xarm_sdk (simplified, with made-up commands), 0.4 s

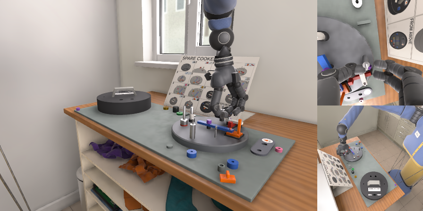R 879 -225 53, 15 -9 -98, 99 7 14, 15, tips 0 -20 159, 15 18 160, -15 18 160. Base. Camera 362 -701 278, 43 86 -27, 89 -45 -1
arm.set_servo_cartesian([878.7, -225.3, 53.3, 171.8, 6.0, 93.4])
arm.set_gripper_position(86)
arm.move_thumb(0.0, -19.7, 158.5)
arm.move_index(15.2, 18.0, 159.8)
arm.move_middle(-15.2, 18.4, 159.9)
base.move(0.0, 0.0, 0.0)

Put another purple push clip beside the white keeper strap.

arm.set_servo_cartesian([879.0, -225.3, 42.9, 171.8, 6.0, 93.4])
arm.move_thumb(0.0, -19.6, 158.8)
arm.move_index(15.2, 18.3, 159.9)
arm.move_middle(-15.2, 18.6, 159.8)
